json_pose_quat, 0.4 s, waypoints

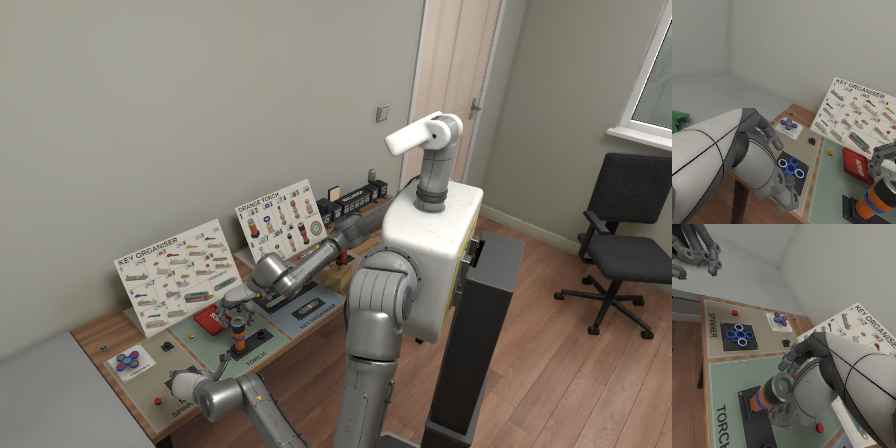R 561 62 127, 0 0 -100, 89 45 0, 55, tips 13 15 134, 26 86 135, 7 86 135, -10 43 70. L 527 284 151, 32 -69 -65, -91 -42 0, 24, tips 15 -23 122, 17 -79 124, 7 -47 80, -11 -43 71. Base. Camera -114 878 1152, 34 -77 -53, -90 -43 5
{"right": {"position": [0.561, 0.062, 0.127], "rotation": [0.002, -0.524, -0.852, 0.000], "gripper": 0.055, "thumb": [0.013, 0.015, 0.134], "index": [0.026, 0.086, 0.135], "middle": [0.007, 0.086, 0.135], "ring": [-0.010, 0.043, 0.070]}, "left": {"position": [0.527, 0.284, 0.151], "rotation": [0.226, 0.765, -0.489, 0.354], "gripper": 0.024, "thumb": [0.015, -0.023, 0.122], "index": [0.017, -0.079, 0.124], "middle": [0.007, -0.047, 0.080], "ring": [-0.011, -0.043, 0.071]}, "base": [0.000, 0.000, 0.000]}

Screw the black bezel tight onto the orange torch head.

{"right": {"position": [0.560, 0.062, 0.134], "gripper": 0.060, "thumb": [0.012, 0.011, 0.134], "index": [0.026, 0.090, 0.135], "middle": [0.007, 0.090, 0.136], "ring": [-0.010, 0.043, 0.072]}, "left": {"thumb": [0.015, -0.022, 0.122], "middle": [0.007, -0.047, 0.079], "ring": [-0.011, -0.044, 0.070]}}
